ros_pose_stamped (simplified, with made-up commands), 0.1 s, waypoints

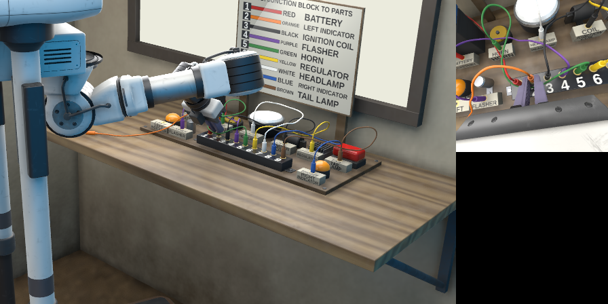R 753 272 65, 60 22 -77, 35 -94 0, 10. Base. Camera -218 -1372 727, 49 80 -36, 86 -51 5
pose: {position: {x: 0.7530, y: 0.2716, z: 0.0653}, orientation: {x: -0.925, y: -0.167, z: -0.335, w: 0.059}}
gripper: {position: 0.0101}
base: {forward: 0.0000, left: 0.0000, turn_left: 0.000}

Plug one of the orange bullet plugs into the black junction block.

pose: {position: {x: 0.7530, y: 0.2716, z: 0.0563}, orientation: {x: -0.927, y: -0.167, z: -0.332, w: 0.059}}
gripper: {position: 0.0005}
base: {forward: -0.0003, left: 0.0002, turn_left: 0.000}
